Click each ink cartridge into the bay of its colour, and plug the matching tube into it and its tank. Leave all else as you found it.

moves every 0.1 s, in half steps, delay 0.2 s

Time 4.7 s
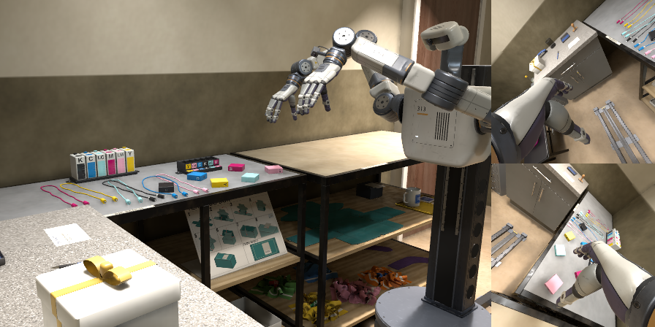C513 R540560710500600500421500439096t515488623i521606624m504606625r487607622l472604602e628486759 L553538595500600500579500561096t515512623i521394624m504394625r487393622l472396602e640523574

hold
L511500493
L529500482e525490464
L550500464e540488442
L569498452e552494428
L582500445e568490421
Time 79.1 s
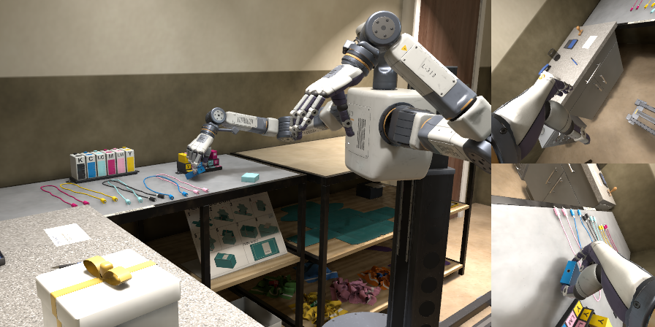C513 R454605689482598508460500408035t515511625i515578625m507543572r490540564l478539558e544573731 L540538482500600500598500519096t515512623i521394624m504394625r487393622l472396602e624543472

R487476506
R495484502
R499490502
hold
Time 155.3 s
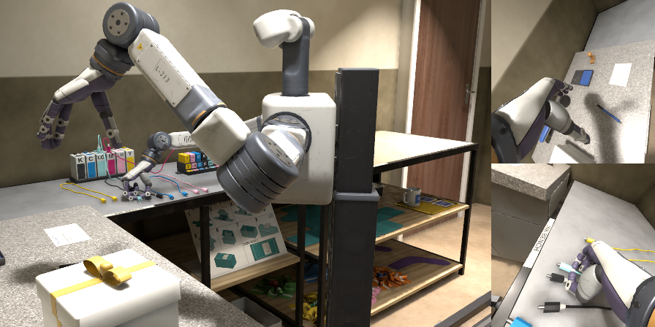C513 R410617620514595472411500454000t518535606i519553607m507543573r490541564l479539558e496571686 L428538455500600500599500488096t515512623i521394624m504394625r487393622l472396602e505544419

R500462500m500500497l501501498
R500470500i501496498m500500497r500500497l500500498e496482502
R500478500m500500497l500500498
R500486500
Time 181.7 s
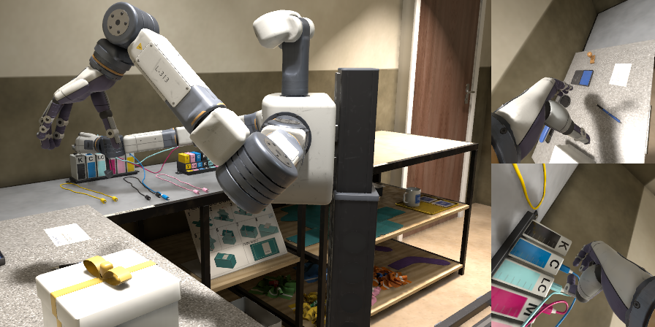C513 R350583684476513596403494476010t518529607i518564608m506544574r490541566l479539559e465566660 L428538455500600500599500488096t515512623i521394624m504394625r487393622l472396602e505544419

R551500423466484490500
R569500427454478483500
R580502435446476478500
R582502441445474476500e558478563
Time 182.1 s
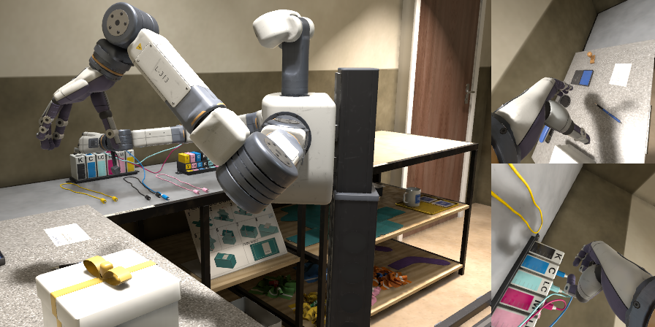C513 R360584668467537587406494467010t518530607i518564608m506544574r490541566l479539559e473565670 L428538455500600500599500488096t515512623i521394624m504394625r487393622l472396602e505544419

R583506439444472473500
R582508441444474468500
R581514442445474467500
R579518441446474465500
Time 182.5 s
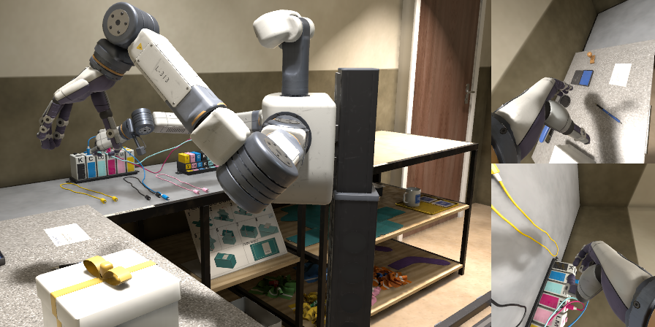C513 R378587654464573558413496451010t518530607i518564608m506544574r490541566l479539559e485562682 L428538455500600500599500488096t515512623i521394624m504394625r487393622l472396602e505544419

R579522441450474462500
R576526442452474459500
R576532442453474457500
R575534441454476455500
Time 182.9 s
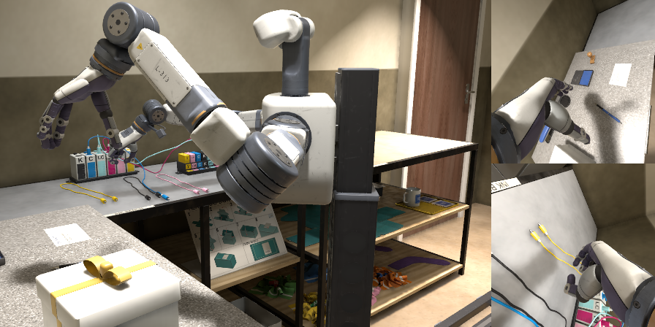C513 R396593640480595522423498436010t518530607i518564608m506544574r490541566l479539559e492562687 L428538455500600500599500488096t515512623i521394624m504394625r487393622l472396602e505544419

R570536445457478455500
R556540454460478457500
R537544468467480461500
R519542483477484468500
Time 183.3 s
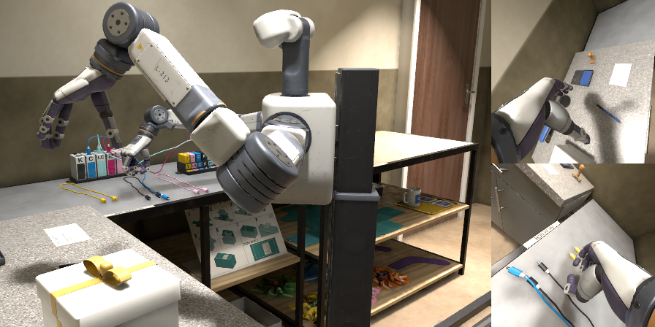C513 R412600628510599491435499424010t518530607i518564608m506544574r490541566l479539559e493566686 L428538455500600500599500488096t515512623i521394624m504394625r487393622l472396602e505544419

R506534494485490478500
R501520498491496488500
hold
hold
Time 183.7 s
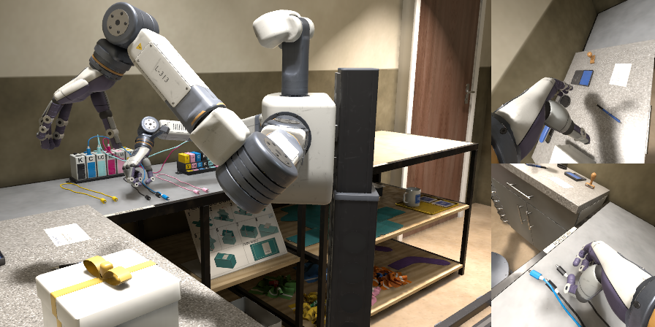C513 R415608625528594480442500419010t518530607i518564608m506544574r490541566l479539559e490571682 L428538455500600500599500488096t515512623i521394624m504394625r487393622l472396602e505544419

hold
hold
hold
R501508498502500501500e501492503
R504518498502500504500e507500504
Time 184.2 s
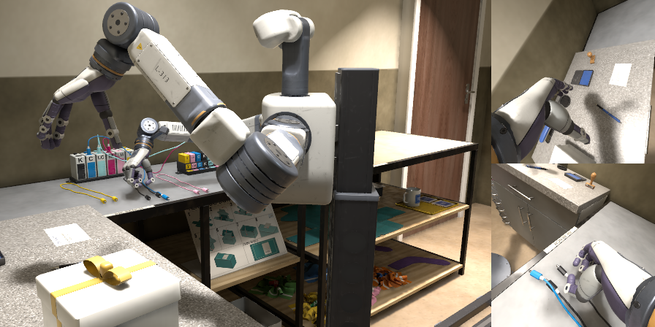C513 R415607625528594480442500419010t518530607i518564608m506544574r490541566l479539559e489571682 L428538455500600500599500488096t515512623i521394624m504394625r487393622l472396602e505544419

R506528497e510508503
R506536497502502504500
R504534498
R504530498
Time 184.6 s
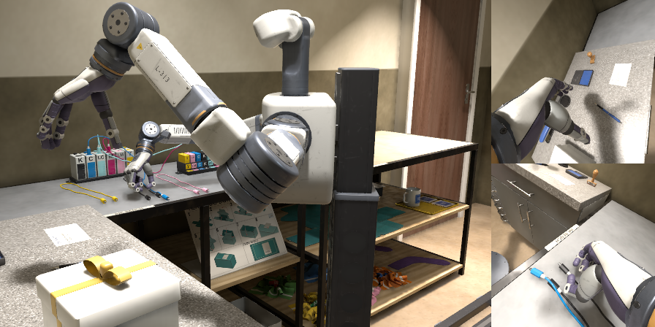C513 R416613624526595481441500419010t518530607i518564608m506544574r490541566l479539559e491572683 L428538455500600500599500488096t515512623i521394624m504394625r487393622l472396602e505544419

R501522498
R500514500
R500506500
hold
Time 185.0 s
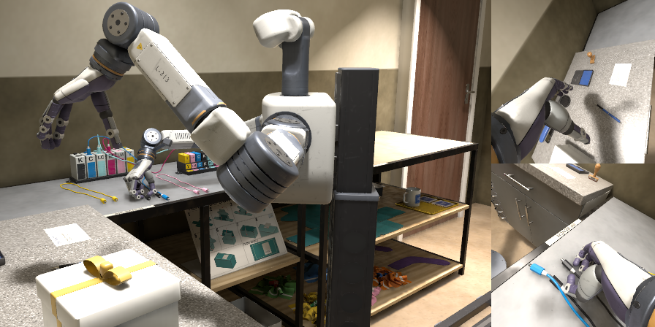C513 R416618624526595481441500419010t518530607i518564608m506544574r490541566l479539559e492574683 L428538455500600500599500488096t515512623i521394624m504394625r487393622l472396602e505544419

hold
hold
hold
R500506500t499505500i500495500
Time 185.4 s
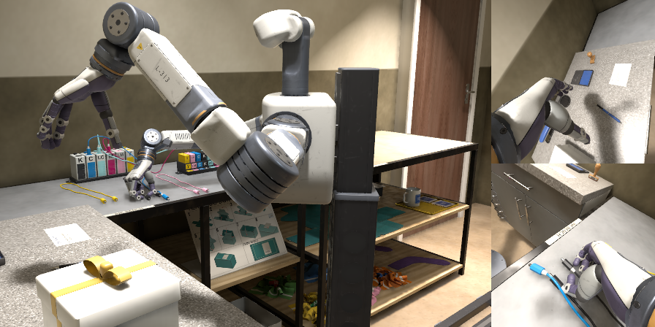C513 R416618624525595481441500419009t518530606i518564608m506544574r490541566l479539559e492574683 L428538455500600500599500488096t515512623i521394624m504394625r487393622l472396602e505544419

R500508500
hold
Rt500503500i501495500
Ri501495500
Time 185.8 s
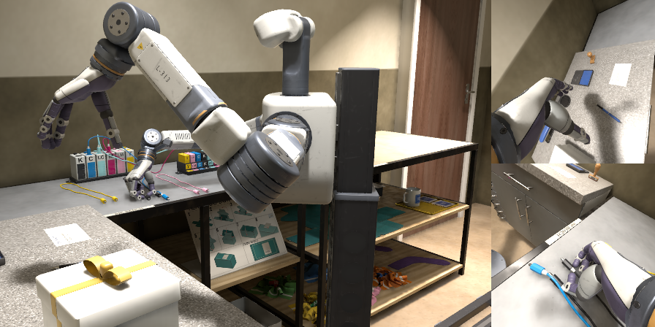C513 R416618624525595481441500419004t518533606i518560608m506544574r490541566l479539559e492574683 L428538455500600500599500488096t515512623i521394624m504394625r487393622l472396602e505544419

Rt500497500
Rt500499499i500499499
Rt500504498i500496498m500500498r500500498l500500498
R502500501t500509497i501493496m500500497r500500497
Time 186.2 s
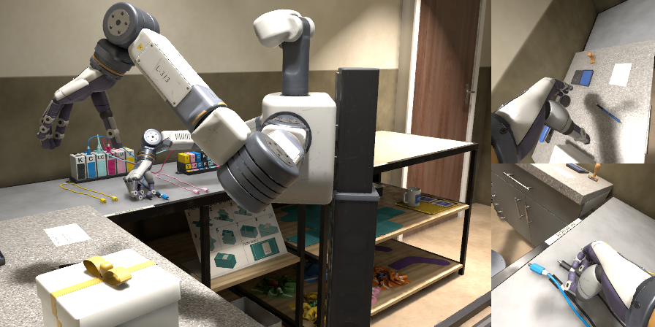C513 R416618624525595481441500419002t518533605i519556607m506544574r490541566l479539559e492574683 L428538455500600500599500488096t515512623i521394624m504394625r487393622l472396602e505544419

R500492500m500500497l501500497
R500480500i501495498m500500497r500500497
R500468500t500502500i500497500m500500497r500500497l501501498
R500464500i500498500m500500497l500500498
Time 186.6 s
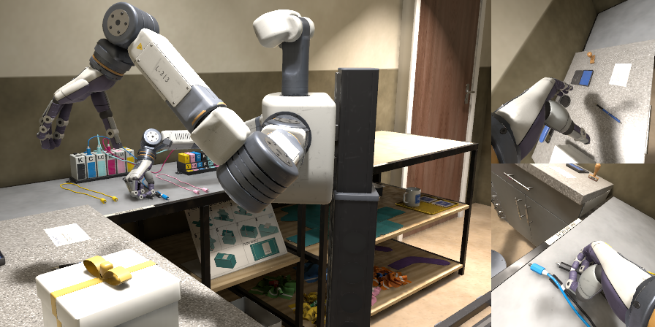C513 R416616624525595481441500419000t518537604i519554606m506544571r490540563l479539556e492573683 L428538455500600500599500488096t515512623i521394624m504394625r487393622l472396602e505544419

R500464500i500497499m500500497r500500497l500500498
R500470500t501503499m500500497l500500498
R500478500m500500497r500501497l500501498
R500488500
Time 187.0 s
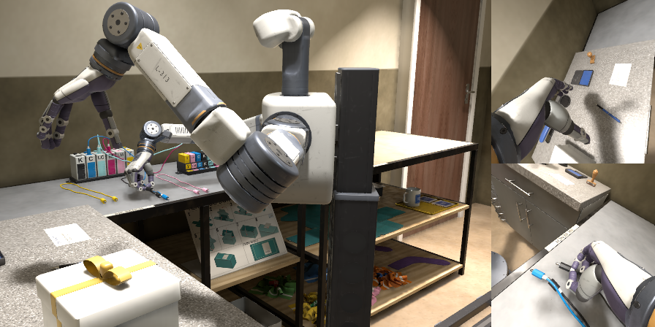C513 R416609624525595481441500419000t518537605i519554607m506544567r490540559l479540554e491571684 L428538455500600500599500488096t515512623i521394624m504394625r487393622l472396602e505544419

Rt500503499m500501498l500501499
hold
Ri501496499r499501499l500501499
hold
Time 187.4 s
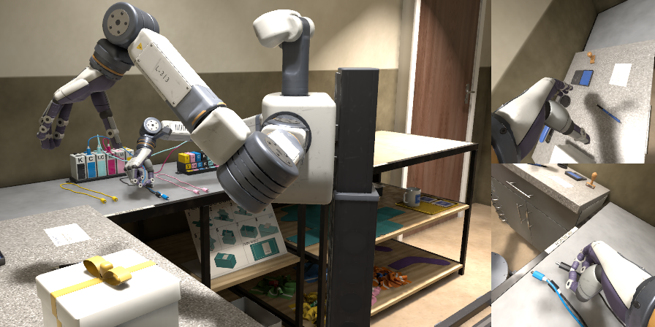C513 R416607624525595481441500419000t518537606i519554607m506545564r490541558l478541552e491571684 L428538455500600500599500488096t515512623i521394624m504394625r487393622l472396602e505544419

R500496500502500501500
R493478505507502508500
R483456513513506517500
R461446533519508527500
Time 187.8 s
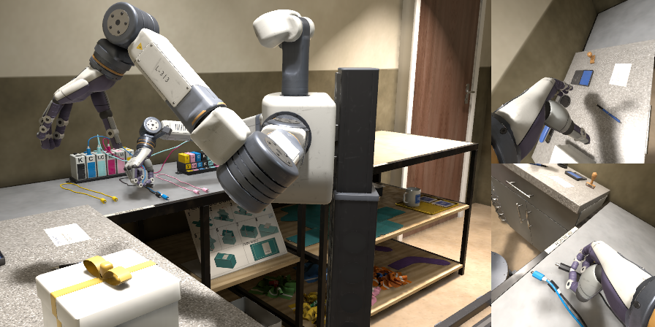C513 R416606624523596483441500419000t517537606i519554608m506545564r490542557l478542552e491570684 L428538455500600500599500488096t515512623i521394624m504394625r487393622l472396602e505544419

R437446550525510533500e491464504
R423450560529512535500e487466499
R420452560531512534500t501505498i501496497e482470495
R417452561531512534500t501506498i501495497m500500499r500501499e480474491
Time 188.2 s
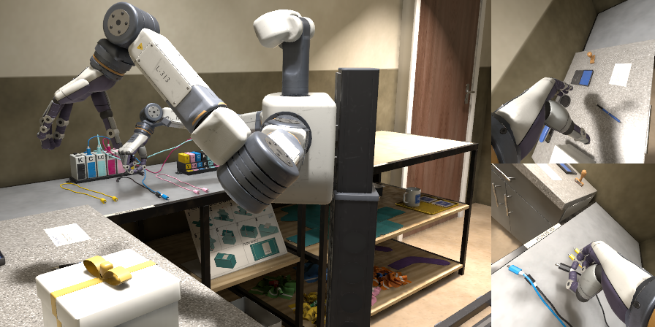C513 R403595634501600499435500424000t517537606i519554608m506545564r490542557l478542552e490563685 L428538455500600500599500488096t515512623i521394624m504394625r487393622l472396602e505544419

R416454563533512535500t501507497i501494496e476474489
R415458565534512533500t501507497i501493496l500500499
R415462565536512534500t501508496i501492496
R413466564536512534500t501509496i501491495
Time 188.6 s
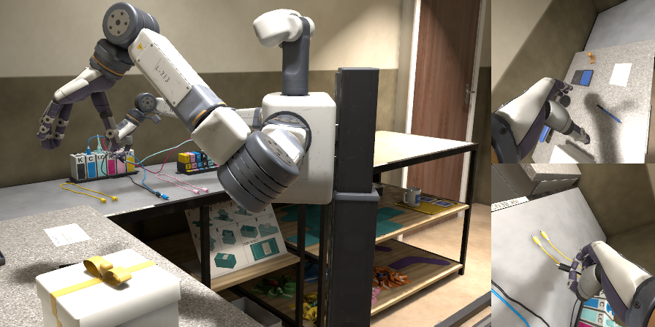C513 R384584649477595523428500430000t518538606i520554608m506545563r490543556l478542551e485557682 L428538455500600500599500488096t515512623i521394624m504394625r487393622l472396602e505544419

R413470564537512532500
R411474567540512532500
R409476568541512533500i496493496
R408480565542512531500
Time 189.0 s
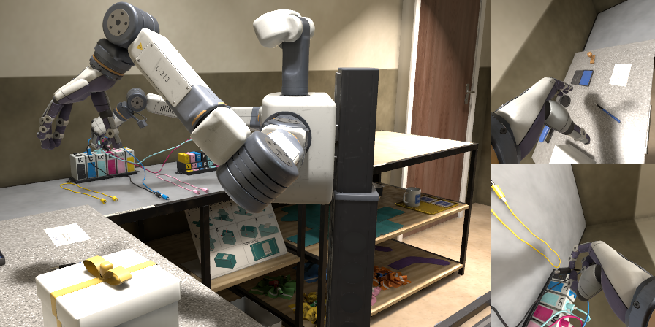C513 R364577664460577550422500437000t516539606i525552607m506545563r490543556l478542551e478555677 L428538455500600500599500488096t515512623i521394624m504394625r487393622l472396602e505544419

R411484564541514530500
R418498559542514528500t503509495i497492495
R434512548542512528500
R459526527534508521500
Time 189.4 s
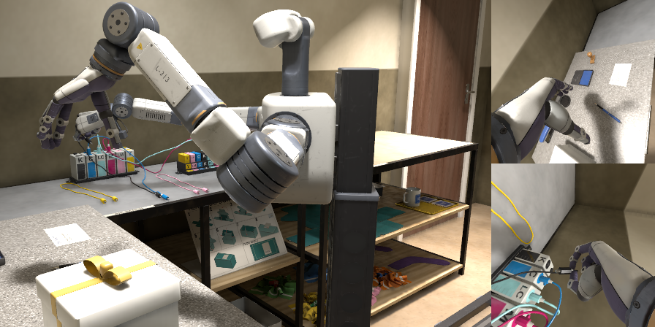C513 R345572678452549573416500445000t516539606i523552608m506545563r490543556l478542551e468555666 L428538455500600500599500488096t515512623i521394624m504394625r487393622l472396602e505544419

R483532509524506514500
R496526500514504508500t503508496
Rt503505498i498495497
R500502500t503504498
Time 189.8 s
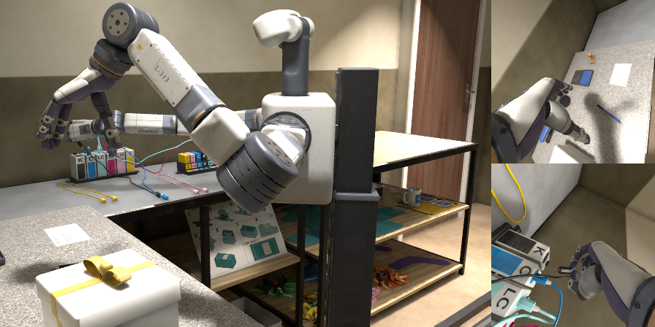C513 R340576682452529583414500450000t515539606i522553608m506545563r490543556l478542551e465561661 L428538455500600500599500488096t515512623i521394624m504394625r487393622l472396602e505544419

hold
Ri500495497l501500501
hold
R500502500502500501500t501506498i501494497
